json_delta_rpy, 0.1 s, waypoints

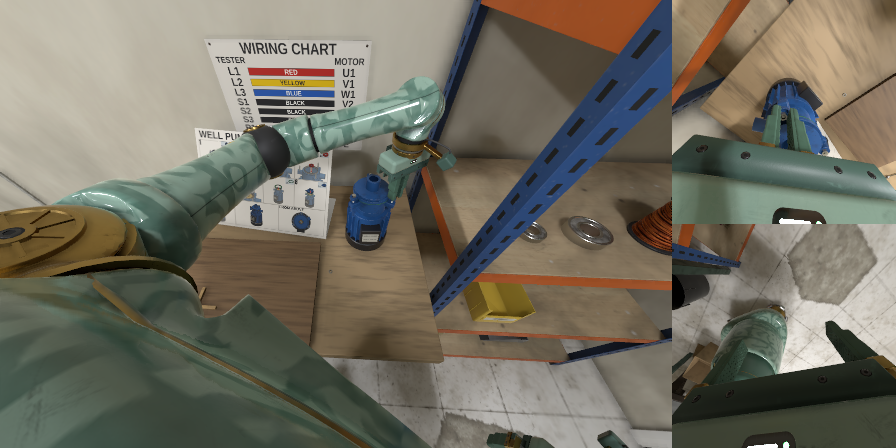R 258 -288 -13, 0 -1 -100, -12 -99 1, 110. L 545 172 213, 0 0 -100, -93 36 0, 11. Base. Head 36 50. Camera 121 45 593, 52 38 -77, 59 -81 0

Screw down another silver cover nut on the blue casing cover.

{"right": {"position": {"x": -0.1, "y": 0.0, "z": 0.0}, "rotation": {"roll": -0.2, "pitch": 0.1, "yaw": 0.5}}, "left": {"position": {"x": 1.6, "y": 0.1, "z": -0.2}, "rotation": {"roll": 0.0, "pitch": 0.1, "yaw": 33.1}, "grip": 0.13}, "base": {"forward": -0.5, "left": -0.2, "turn_left": 0.0}, "head": {"pan": 0.3, "tilt": -0.1}}
